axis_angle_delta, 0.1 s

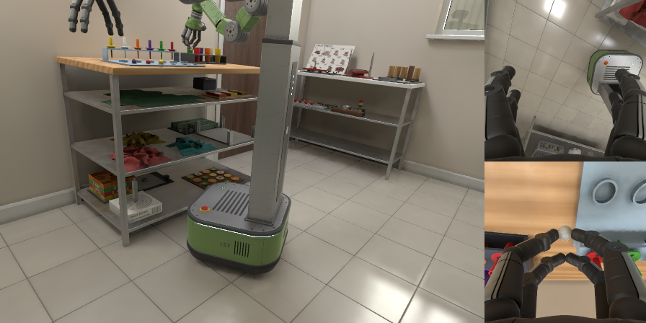R 470 -363 963, 31 -13 -94, 39 92 0, 13, tips 18 -15 147, 18 15 147, -18 7 144, -18 -7 144. L 333 505 987, 0 0 -100, 0 -100 0, 126, tips 18 74 147, 18 -74 147, -18 -74 147, -18 74 147. Base. Camera -342 1299 962, 25 -91 -34, -95 -29 7

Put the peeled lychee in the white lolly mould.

right position: 0.4 -5.5 1.1; rotation: -0.27 -0.18 -0.95 2.1; gripper: 0.0; thumb: 0.0 0.7 -0.3; index: 0.0 -1.0 -0.4; middle: 0.0 -0.2 -0.1; ring: 0.0 0.2 -0.1
left position: 0.0 0.0 0.0; rotation: 0.89 -0.46 -0.02 0.1
base: 0.0 0.0 0.0
